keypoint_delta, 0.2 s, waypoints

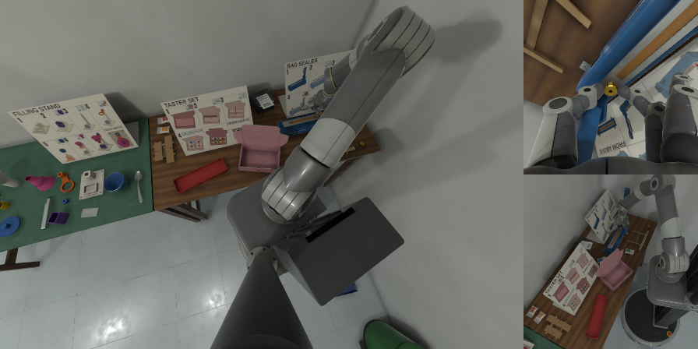R 342 806 691, 12 98 16, -80 0 60, 21, tips 0 -24 176, 30 106 171, 0 21 178, -30 96 176. Camera 912, 0 93 36, 100 0 0

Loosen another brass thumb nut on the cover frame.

R497501502504500489505500503t500498500i500501499m500502500r500501500
